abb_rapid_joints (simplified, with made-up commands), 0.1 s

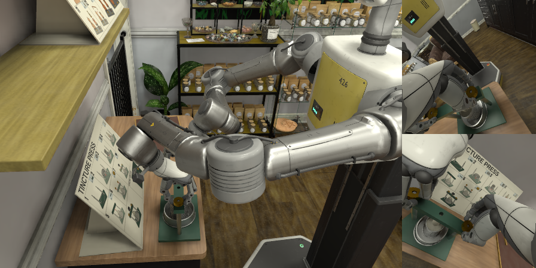R joints 48 42 -70 128 21 -97 92, 553 -103 926, 0 1 -100, 99 -10 0, 27, tips 15 29 134, 26 72 135, 6 72 136, -12 47 60. L joints 82 28 -85 79 122 -92 -116, 567 44 926, 0 -1 -100, 100 1 0, 27, tips 15 -28 134, 26 -72 136, 6 -71 135, -11 -46 60. Torso joints 774. Base. Camera 611 691 1600, -14 -82 -56, -99 15 2
T_ROB_R: MoveAbsJ [47.8,42.2,-69.9,127.9,21.3,-96.5,92.3], v10, fine, tool0;
T_ROB_R: g_MoveTo 26.9;
T_ROB_R: Set_thumb [15.0,28.7,133.7];
T_ROB_R: Set_index [26.3,71.8,135.3];
T_ROB_R: Set_middle [6.4,71.8,135.7];
T_ROB_R: Set_ring [-11.6,47.1,60.2];
T_ROB_L: MoveAbsJ [82.4,27.7,-84.7,78.9,122.5,-91.7,-116.2], v10, fine, tool0;
T_ROB_L: g_MoveTo 27.1;
T_ROB_L: Set_thumb [14.9,-28.2,134.2];
T_ROB_L: Set_index [25.5,-72.5,136.1];
T_ROB_L: Set_middle [6.4,-70.6,135.4];
T_ROB_L: Set_ring [-10.7,-46.5,59.9];
Set_torso [774.3];
Set_base [0.0,0.0,0.0];

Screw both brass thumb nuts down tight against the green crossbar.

T_ROB_R: MoveAbsJ [49.6,50.6,-71.7,129.1,25.9,-75.6,73.6], v400, fine, tool0;
T_ROB_R: g_MoveTo 42.7;
T_ROB_R: Set_thumb [14.1,21.2,133.7];
T_ROB_R: Set_index [25.3,81.2,135.3];
T_ROB_R: Set_middle [6.4,80.5,135.7];
T_ROB_R: Set_ring [-10.6,44.0,66.9];
T_ROB_L: MoveAbsJ [81.5,33.8,-84.5,83.9,125.9,-79.0,-99.3], v300, fine, tool0;
T_ROB_L: g_MoveTo 43.1;
T_ROB_L: Set_thumb [13.9,-20.4,134.2];
T_ROB_L: Set_index [25.5,-81.7,135.1];
T_ROB_L: Set_middle [6.4,-79.9,135.4];
T_ROB_L: Set_ring [-10.7,-44.4,66.5];
